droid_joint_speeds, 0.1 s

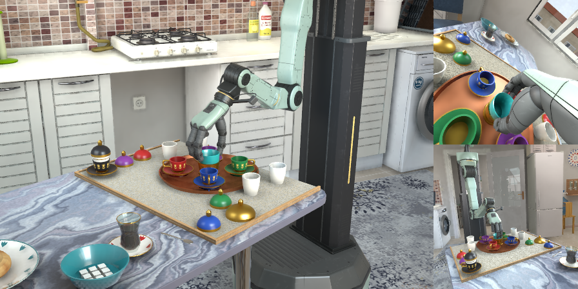R joints -20 1 118 -10 -82 14, 546 150 82, 1 0 -100, 100 7 1, 61, tips 19 16 149, 31 96 150, 8 96 150, -13 51 68. Torso joints 616. Base. Camera 1379 1518 671, -50 -80 -33, -85 53 0

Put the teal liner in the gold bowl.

[0.00, -0.01, 0.00, 0.00, 0.01, 0.00, 0.47, 0.000, -0.011, 0.000, 0.000, 0.010, 0.000, 0.000, 0.011, 0.000, 0.000, 0.000, 0.000, 0.000, 0.000, 0.000, 0.00]
